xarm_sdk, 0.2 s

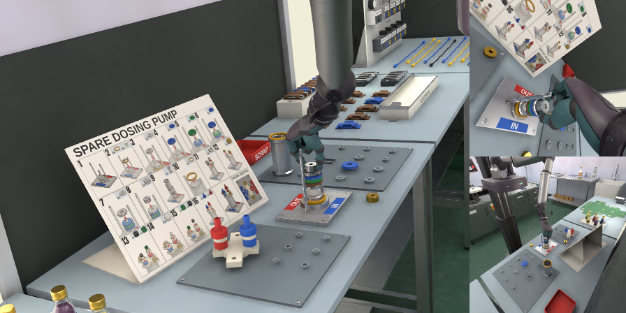R 488 1 912, -6 -30 -95, 98 -20 0, 13, tips 16 26 124, 15 65 125, 6 44 73, -10 40 65, -22 39 59. Base. Camera -12 1119 1369, 50 -80 -32, -86 -49 -13
arm.set_servo_cartesian([487.9, 0.7, 911.7, 179.8, 17.6, 78.2])
arm.set_gripper_position(116)
arm.move_thumb(15.7, 26.1, 124.2)
arm.move_index(15.5, 64.9, 125.1)
arm.move_middle(6.2, 43.5, 73.0)
arm.move_ring(-10.0, 40.4, 64.9)
arm.move_little(-21.6, 39.2, 58.7)
base.move(0.0, 0.0, 0.0)

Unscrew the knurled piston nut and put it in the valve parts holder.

arm.set_servo_cartesian([488.1, 2.5, 911.6, 180.0, 11.6, 107.3])
arm.set_gripper_position(0)
arm.move_thumb(15.7, 38.1, 121.1)
arm.move_index(16.6, 52.6, 121.3)
arm.move_middle(6.2, 43.5, 70.0)
arm.move_ring(-10.0, 40.0, 62.4)
arm.move_little(-20.6, 40.2, 55.7)
base.move(0.1, 0.0, 0.0)
